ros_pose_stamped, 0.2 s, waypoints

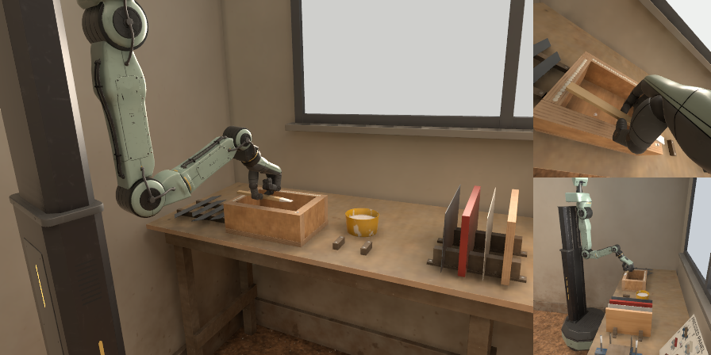R 533 26 134, 0 0 -100, 100 5 0, 4, tips 22 39 128, 24 70 131, 8 53 78, -13 50 70. Base. Camera -381 -963 580, 66 70 -27, 72 -69 -6
pose: {position: {x: 0.5333, y: 0.0257, z: 0.1340}, orientation: {x: -0.690, y: -0.724, z: -0.001, w: 0.001}}
gripper: {position: 0.0037}
thumb: {thumb_x: 0.0220, thumb_y: 0.0389, thumb_z: 0.1282}
index: {index_x: 0.0241, index_y: 0.0699, index_z: 0.1311}
middle: {middle_x: 0.0080, middle_y: 0.0534, middle_z: 0.0779}
ring: {ring_x: -0.0133, ring_y: 0.0502, ring_z: 0.0695}
base: {forward: 0.0000, left: 0.0000, turn_left: 0.000}

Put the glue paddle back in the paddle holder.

pose: {position: {x: 0.5333, y: 0.0257, z: 0.1509}, orientation: {x: -0.690, y: -0.724, z: 0.000, w: 0.002}}
gripper: {position: 0.0000}
thumb: {thumb_x: 0.0232, thumb_y: 0.0412, thumb_z: 0.1273}
index: {index_x: 0.0242, index_y: 0.0663, index_z: 0.1294}
middle: {middle_x: 0.0080, middle_y: 0.0535, middle_z: 0.0779}
ring: {ring_x: -0.0133, ring_y: 0.0503, ring_z: 0.0694}
